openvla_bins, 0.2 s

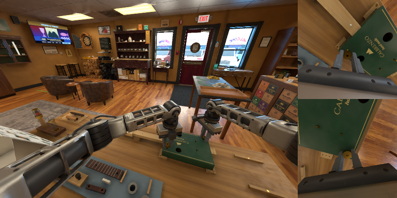R 320 220 570, 0 90 44, -22 -43 88, 23. L 96 231 510, 1 90 44, 98 -10 20, 24. Base. Camera 515, 0 -90 -44

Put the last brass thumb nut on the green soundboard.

128 128 128 128 128 128 40 128 131 130 128 128 128 36 128 128 128
